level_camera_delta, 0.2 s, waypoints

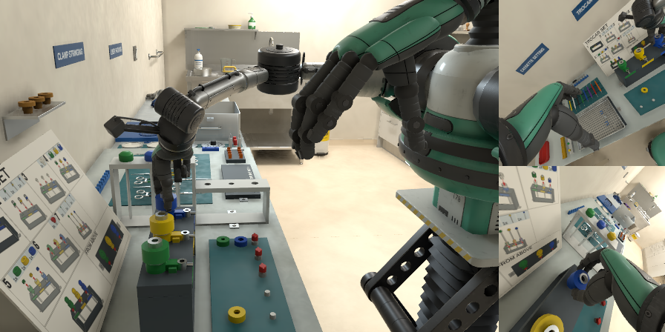R -159 326 754, 0 100 0, -33 0 94, 37, tips 14 20 125, 23 72 125, 6 72 126, -10 40 62, -21 39 56. L 111 104 392, 0 100 0, 99 0 11, 96, tips 15 12 123, 21 -106 124, 4 -106 125, -13 -107 122, -28 -104 102. Base. Camera 483, 1 32 95, 100 -2 0

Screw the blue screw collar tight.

R501499500500561500484t502512498i500496500m500494498r500500499l500500500 L500501500500500500500 B500500500
